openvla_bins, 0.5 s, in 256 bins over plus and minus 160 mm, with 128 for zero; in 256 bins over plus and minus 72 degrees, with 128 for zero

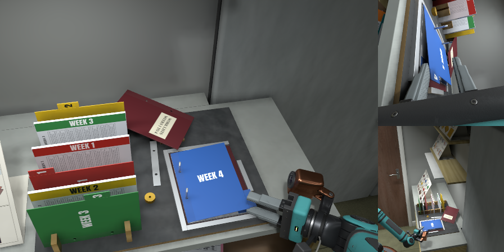R 146 177 847, -88 -25 40, -9 -75 -66, 38. Base. Camera 1572, 5 -70 -71

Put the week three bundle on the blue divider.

134 131 126 128 128 128 87 128 128 128
